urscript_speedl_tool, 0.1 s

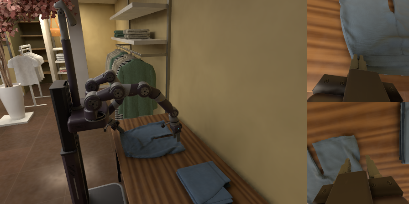R 169 740 1161, 16 99 4, 31 -1 -95, 47. L -289 840 1441, 66 74 15, 23 0 -97, 5. Base. Camera 877, 0 36 93, 100 1 0

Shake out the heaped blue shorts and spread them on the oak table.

speedl(in_tool([0.015, -0.006, 0.136, 0.01, 0.06, 0.01]), a=5) # right
rq_move(127) # right
speedl(in_tool([0.000, 0.000, 0.000, 0.00, 0.00, 0.00]), a=5) # left
rq_move(255) # left
set_base([0.000, 0.000, 0.00])
